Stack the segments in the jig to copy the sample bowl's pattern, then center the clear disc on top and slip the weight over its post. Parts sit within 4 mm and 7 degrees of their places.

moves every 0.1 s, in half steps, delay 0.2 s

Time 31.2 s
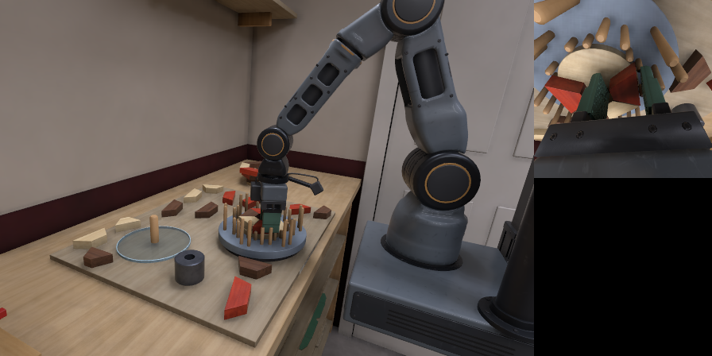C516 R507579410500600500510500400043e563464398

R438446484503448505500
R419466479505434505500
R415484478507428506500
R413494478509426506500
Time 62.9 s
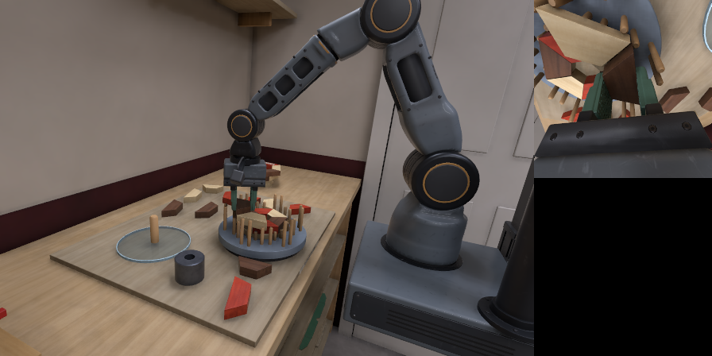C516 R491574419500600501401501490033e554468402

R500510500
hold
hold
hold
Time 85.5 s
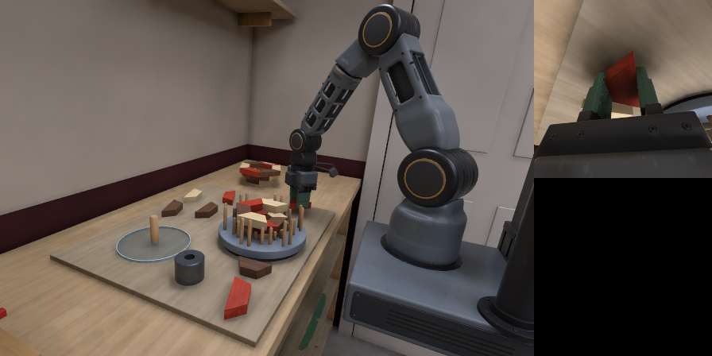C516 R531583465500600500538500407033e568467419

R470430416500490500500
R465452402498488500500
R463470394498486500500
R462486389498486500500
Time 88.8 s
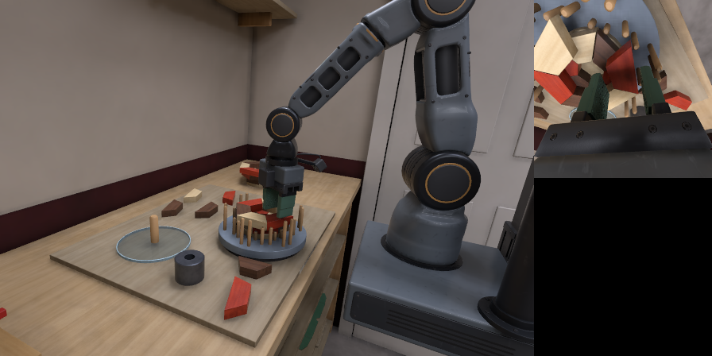C516 R510566406502600503550501413043e574461395

R471476435514572477500
R470504432511574474500
R470530432509572473500
R475568444505560479500
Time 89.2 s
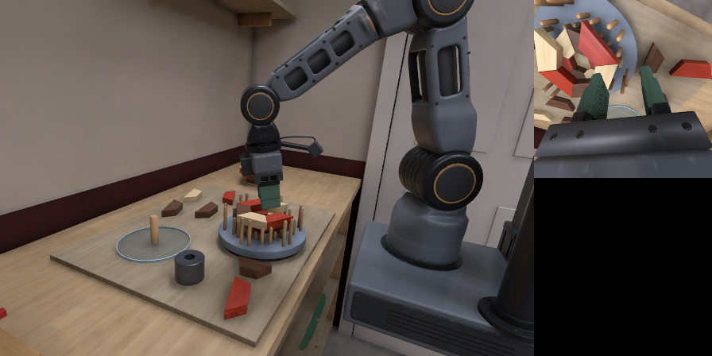C516 R504560392522597508500509400043e564463391

R482594458502544484500
R490590475501526490500
R496570491499512496500
R500538498
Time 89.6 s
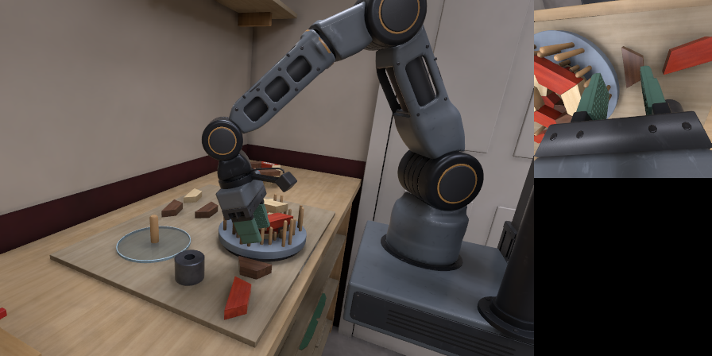C516 R500577382537593502468515407043e545473388

hold
hold
hold
R500516500
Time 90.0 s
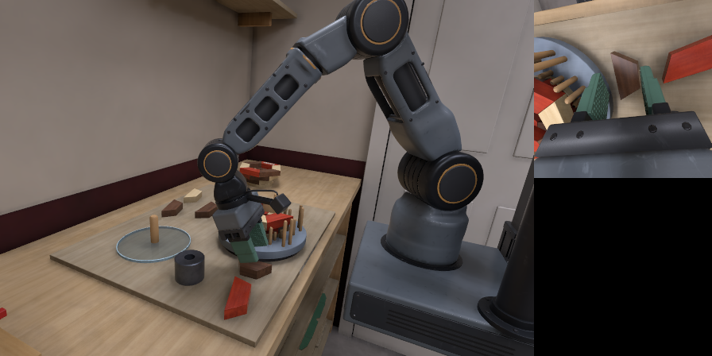C516 R500581382537593501466514407043e542475388

R500532500
R498534500
R500526500500500502460
R500516500500500502460
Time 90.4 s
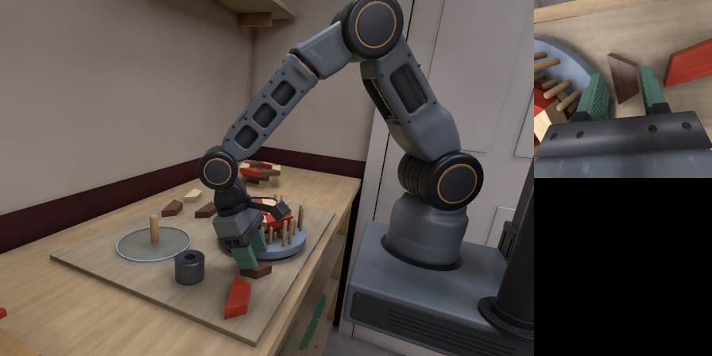C516 R500587382537593501466514407043e539477388

R500508500500500500460
hold
R500500500
R500500500500500500465
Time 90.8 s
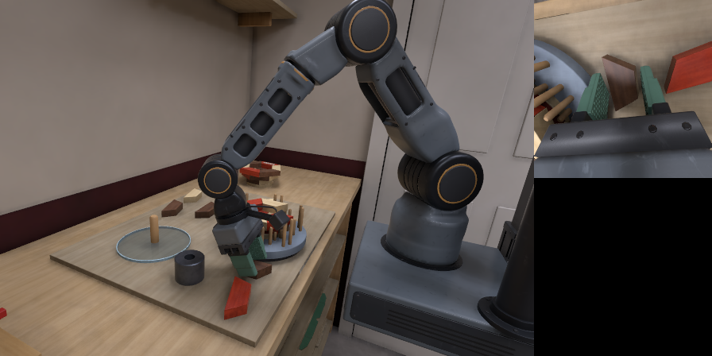C516 R500589382537593500466514407035e538478388

hold
hold
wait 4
R500472500
R501442502
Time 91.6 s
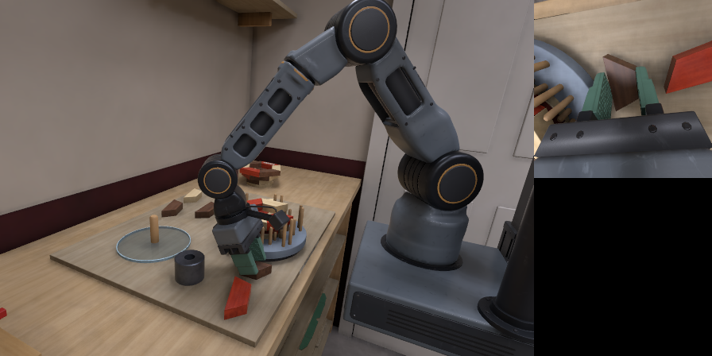C516 R500589382537593500466514407033e538478388

R505412505500504500500
R507396512500512500500
R513390522498522500500
R520394536498532500500
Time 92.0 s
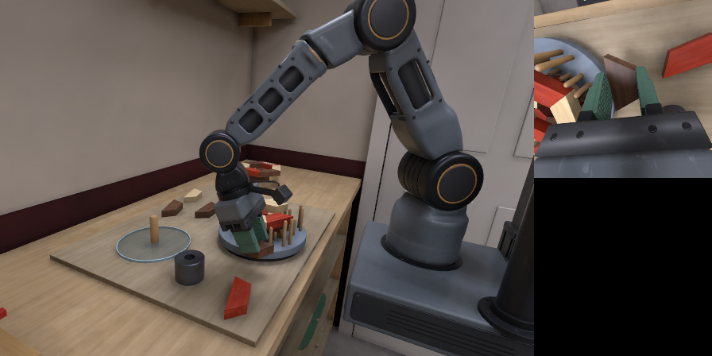C516 R500571383536593499462514408033e549470389

R529414555498548500500
R537442572496564501500
R539478580496572501500
R541510583498574501500
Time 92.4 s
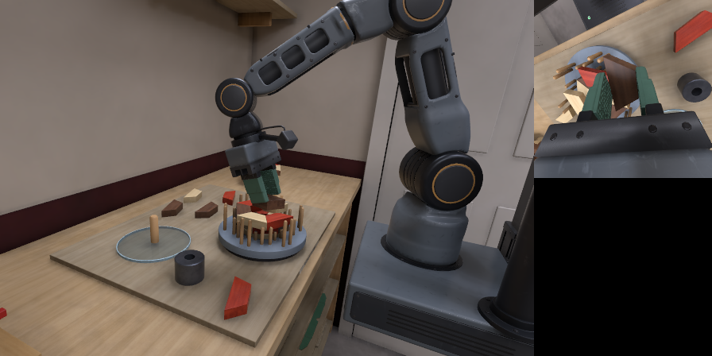C516 R506553395532593484432511427033e564463395

R539538582499574504500
R535554579499570504500
R527556563500554502500
R517548539501534502500
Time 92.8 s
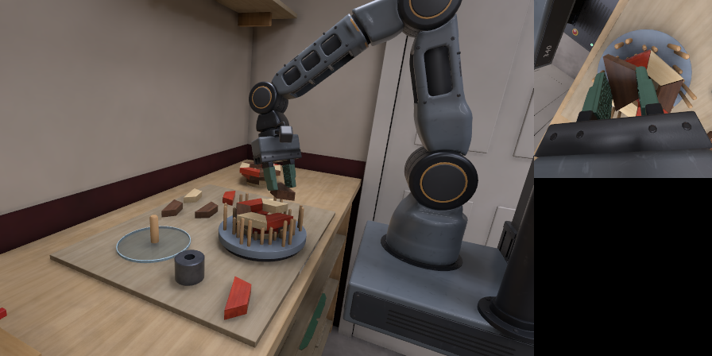C516 R515559413516593468404508474033e570462401

R508526518502516500500
R503508505
hold
R500500500
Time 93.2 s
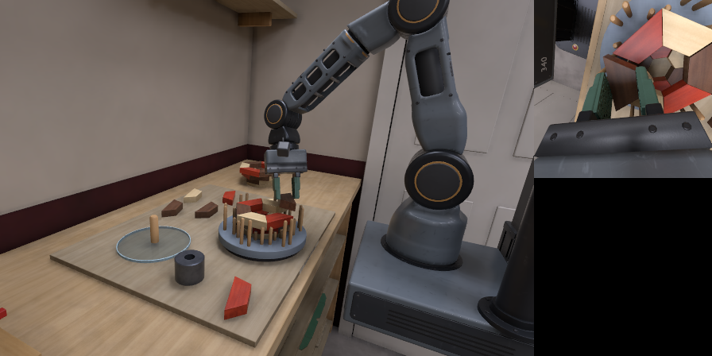C516 R517565418510594466401507490033e569463404

hold
R500508502502500492500
R500516502502500484500
R500520500
R500520500
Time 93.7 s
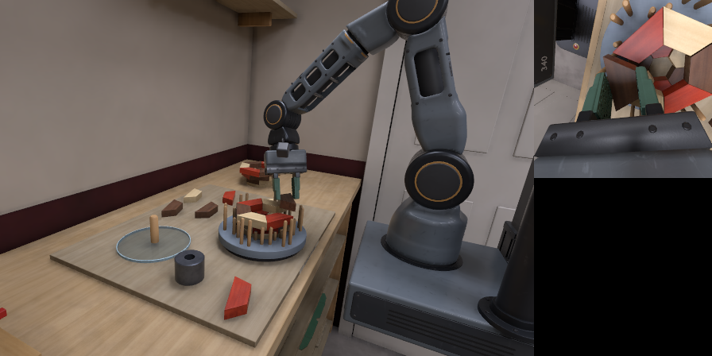C516 R517567418514593467401511490033e566464405

R498518500
R494516500
R494516500
R498516500
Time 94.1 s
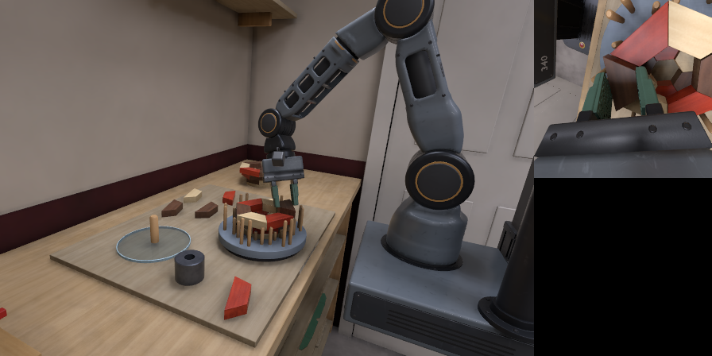C516 R517571419517593467402514490033e563465406

R500510500
hold
hold
R500502500500500498510
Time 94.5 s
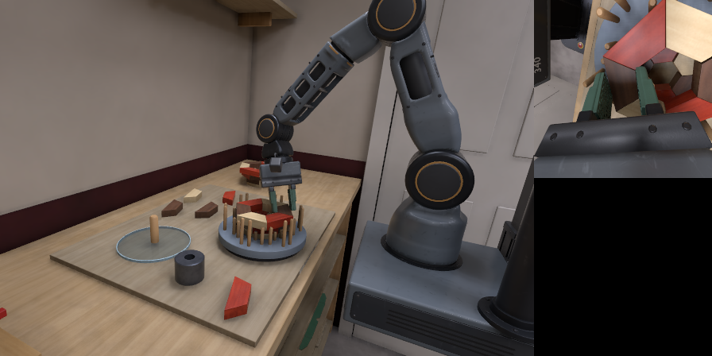C516 R516573419517593467402514490033e561466407

hold
hold
hold
hold
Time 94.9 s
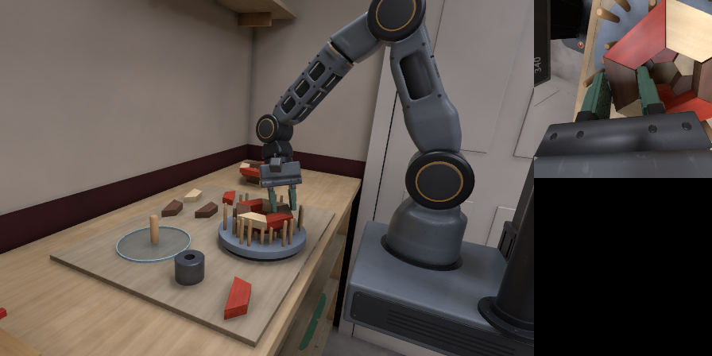C516 R516573419517593468402515490043e561466407

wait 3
R500474498
R497452489502500500500
R483456452509504504500
R466476415515508508500
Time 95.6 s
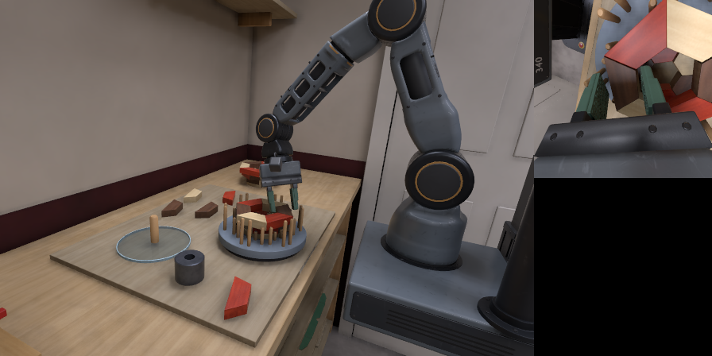C516 R516570418517593468402515490043e564464405

R458492396516508508500
R459500395516508508500
R459506395518508509500
R459512395518510509500
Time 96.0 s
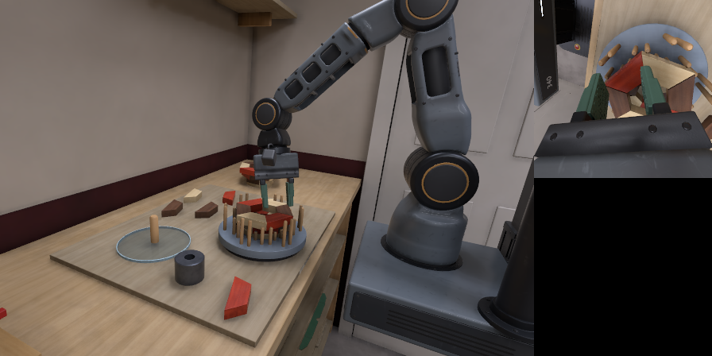C516 R509565399511597478401510496043e568462396

R459522395516510508500
R460532399517508506500
R462546406515508506500
R467560417513508505500
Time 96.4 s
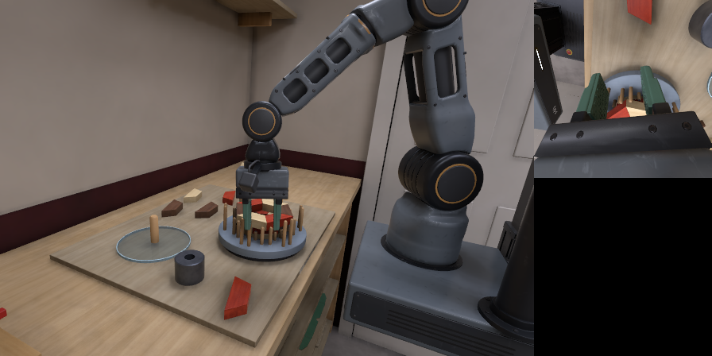C516 R500569376504600491400504504043e562464388

R478564447509504504500
R488558474503502503500
R496534493
R499510498
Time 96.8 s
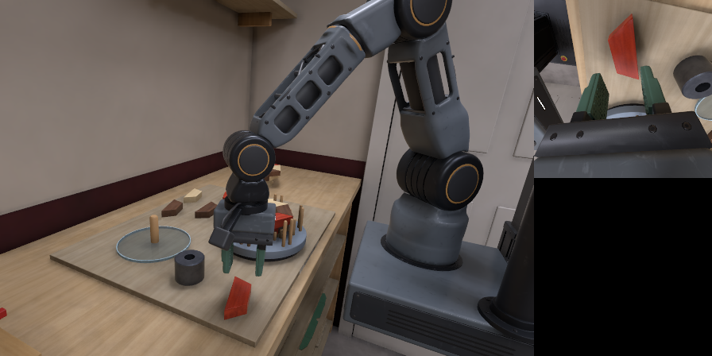C516 R495581361501600500400501508043e551470380

hold
hold
R498516500
R498532500
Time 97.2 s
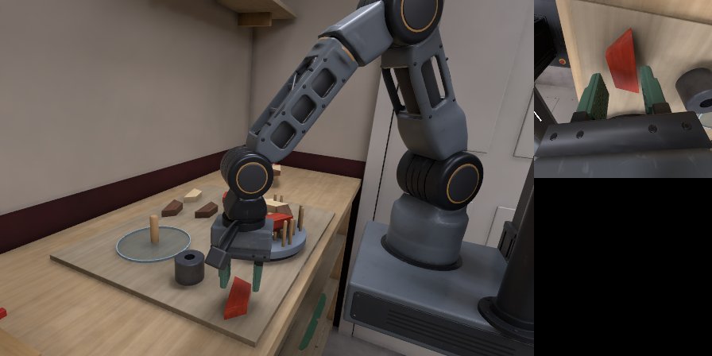C516 R495584360500600500400500509043e550471379

R498534500502500500500
R498526500502500500460
R500516498500500500460
R500508500500500500460
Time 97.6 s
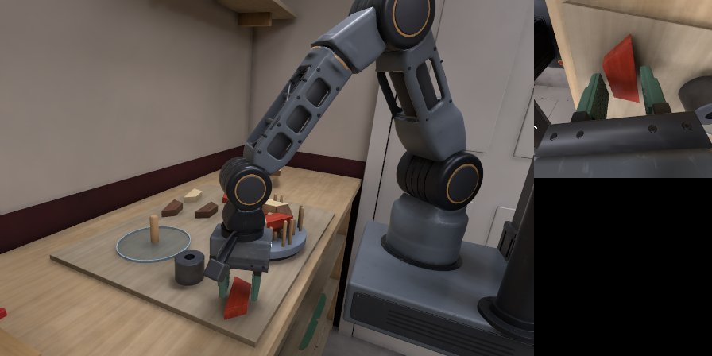C516 R494590360500600500400500508043e546474378

R500502500500500500461
hold
hold
hold
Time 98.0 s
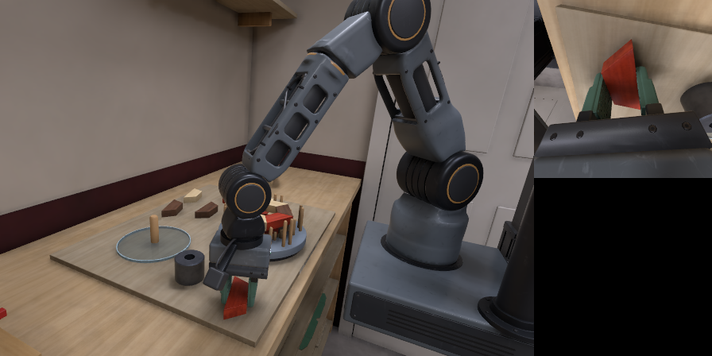C516 R494591360500600500400500509033e545475378

hold
R501472504
R501442511
R500418531500504500500
R496410555500510500500
R494418579500512500500
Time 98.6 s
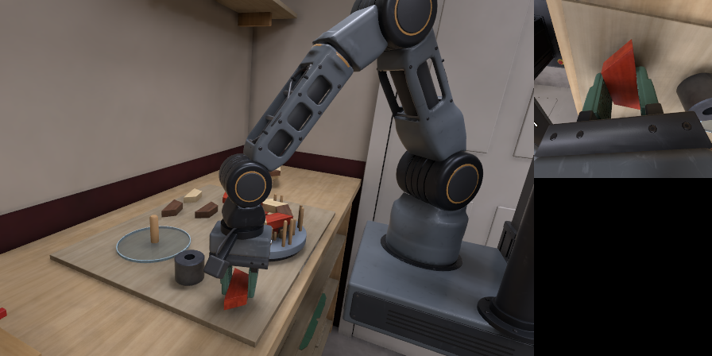C516 R494583362500600500400500509033e552469381

R494434597500514500500
R493450608500516498500
R494462614500518498500
R493474618502518500500
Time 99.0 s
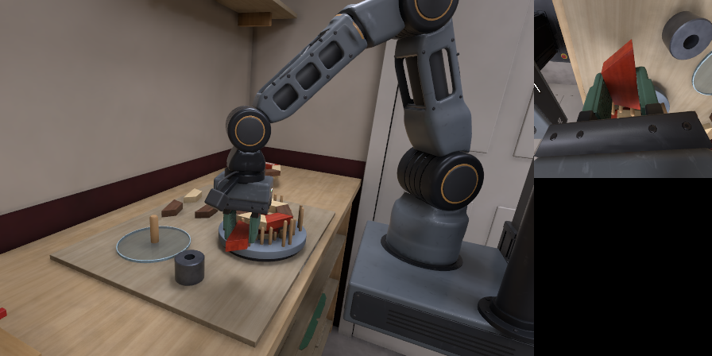C516 R493566380500600499402500519033e561464390

R492484620502518500500
R490492621502518500500
R491500617502518500500
R494508596502514500500
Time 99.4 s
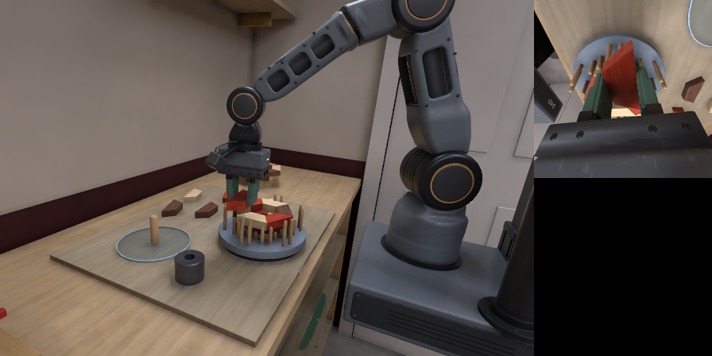C516 R491561406500600499405500532033e562464397

R495512567502510500500
R495510536
hold
hold
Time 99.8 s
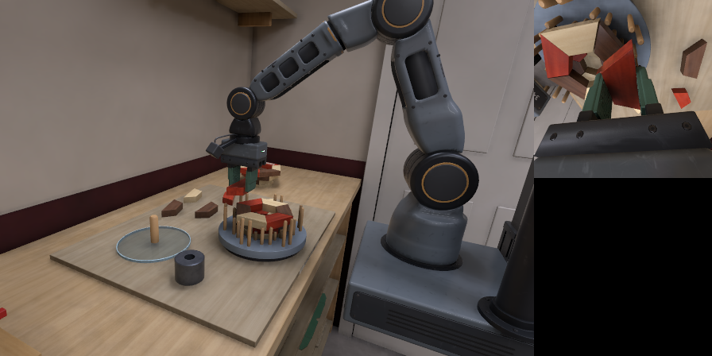C516 R490562424500600500409500541033e558466403

hold
R500516500
R502530500500502498500
R502532500
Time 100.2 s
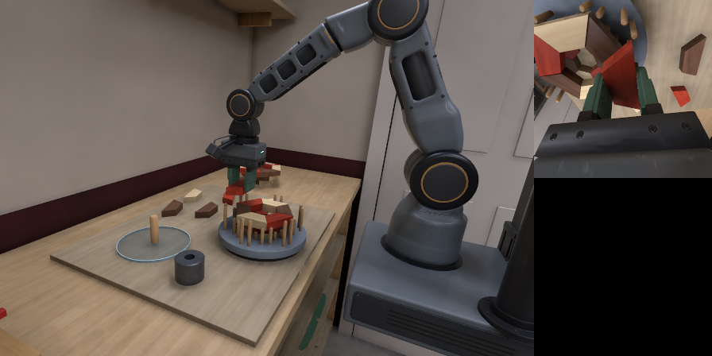C516 R489564425500600500409499541033e558467403

R500528500500500500500
R500522500
R500516500500500500510
R500510500
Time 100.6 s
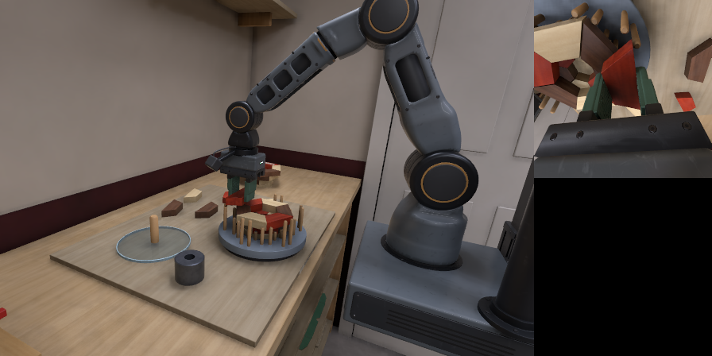C516 R489570425500600500409500541033e554468404

hold
hold
hold
hold
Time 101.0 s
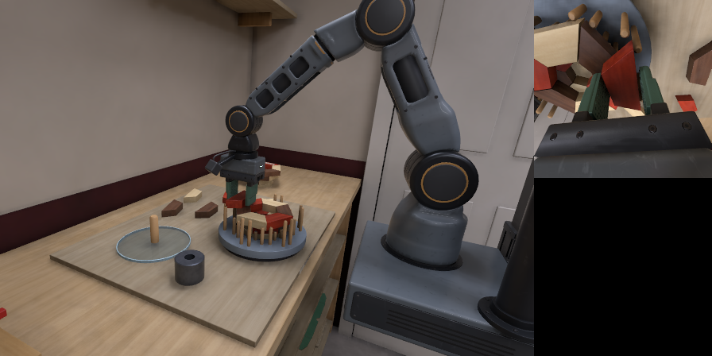C516 R489572425501600500409500541043e554469404

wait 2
R495472503
R485448509500496500500
R449462528500488500500
R410490551500480500500
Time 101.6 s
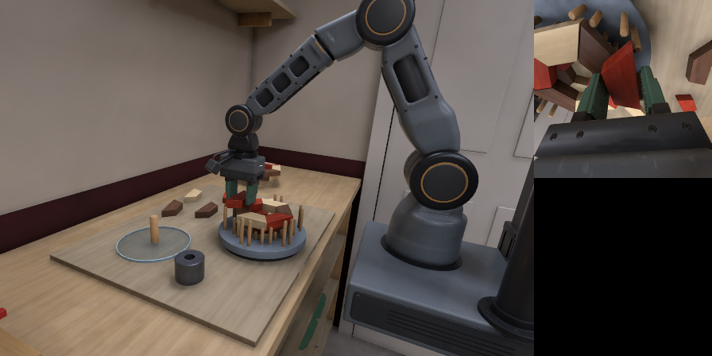C516 R488567425500600501409500541043e555468404

R391510563500478500500
R393518563500478500500
R395528562500478502500
R396540558500478502500
